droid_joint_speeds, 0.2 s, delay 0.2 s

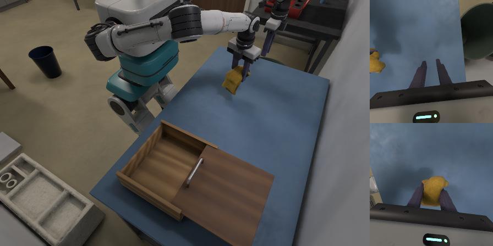R joints 113 -10 -113 73 -60 66 0, 439 132 99, 3 11 -99, 96 -28 0, 40. L joints 117 53 -116 91 -74 86 -152, 492 327 137, 0 0 -100, 10 100 0, 30. Torso joints 283. Base. Camera 615 -651 705, -32 54 -78, 86 51 1

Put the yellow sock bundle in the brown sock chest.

[0.30, 0.63, -0.09, 0.72, 0.04, 0.02, -0.26, 0.69, 0.00, 0.00, 0.00, 0.00, 0.00, 0.00, 0.00, 0.77, -0.001, 0.000, 0.000, 0.00]
